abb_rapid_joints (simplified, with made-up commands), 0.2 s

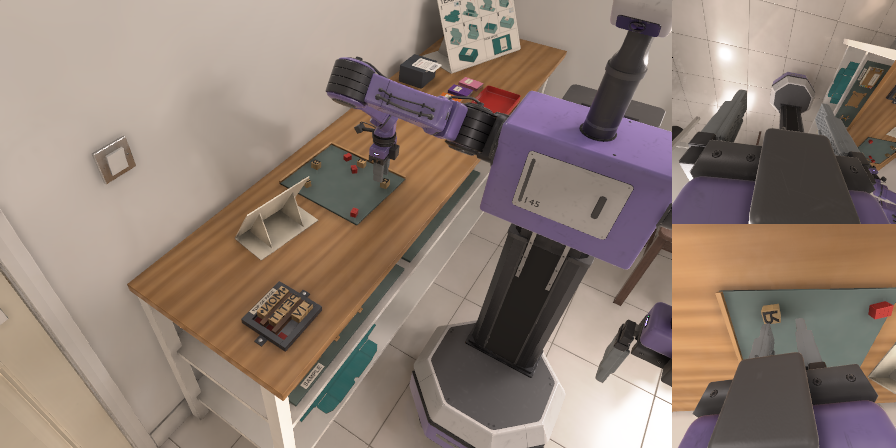R joints 128 48 -85 130 107 -56 101, -40 -521 66, 0 0 -100, 99 11 1, 31. L joints 146 8 26 56 19 -117 55, 573 191 469, 0 0 -100, 0 -100 0, 94. Torso joints 781. Base. Camera 1018 36 1033, -58 -40 -71, -57 82 0
T_ROB_R: MoveAbsJ [128.1,48.3,-84.8,130.0,106.8,-56.2,100.9], v10, fine, tool0;
T_ROB_R: g_MoveTo 31.5;
T_ROB_L: MoveAbsJ [146.2,8.1,25.9,56.0,18.6,-116.8,55.4], v10, fine, tool0;
T_ROB_L: g_MoveTo 94.0;
Set_torso [780.7];
Set_base [0.0,0.0,0.0];

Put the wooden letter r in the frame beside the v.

T_ROB_R: MoveAbsJ [128.5,51.9,-86.2,128.9,108.2,-57.0,100.0], v100, fine, tool0;
T_ROB_L: MoveAbsJ [146.0,8.1,25.9,55.7,18.7,-116.9,55.3], v10, fine, tool0;
